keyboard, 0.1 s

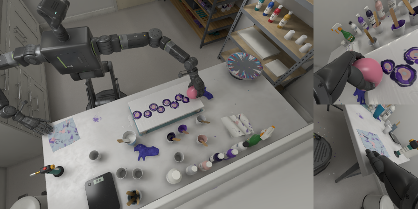R -852 1110 399, 3 100 -3, 94 -4 -34, 29, tips 56 104 74, 26 143 97, 5 153 103, -17 145 98, -40 123 85. L 268 967 607, 0 100 -1, -59 1 81, 76, tips 16 1 124, 21 -90 126, 4 -91 125, -13 -87 122, -28 -87 109. Base. Camera 1097, 0 89 46, 100 0 0

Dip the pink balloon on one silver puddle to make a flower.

R> x15 L> r4 x15
